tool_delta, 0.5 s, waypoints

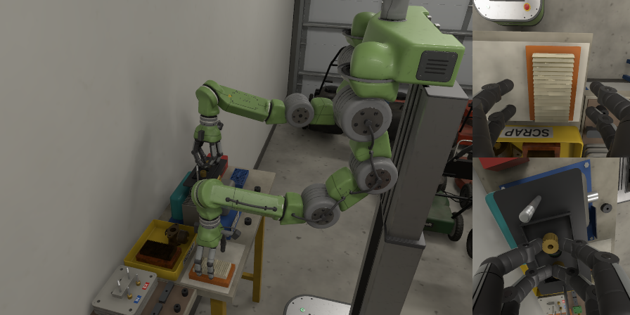R -105 691 1112, -8 99 -14, 88 0 -48, 12, tips 19 -15 146, 18 14 146, -18 6 143, -18 -5 143. L -73 847 801, 0 100 0, -28 0 -96, 95, tips 19 56 147, 18 -55 147, -18 -55 147, -18 55 147. Base. Camera 1771, 0 51 86, 100 0 0

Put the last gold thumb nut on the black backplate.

R501498505502500512488t500518492i500476488m500484491r500517491 L500500500t500500500i500500500m500500500r500500500 B500500500
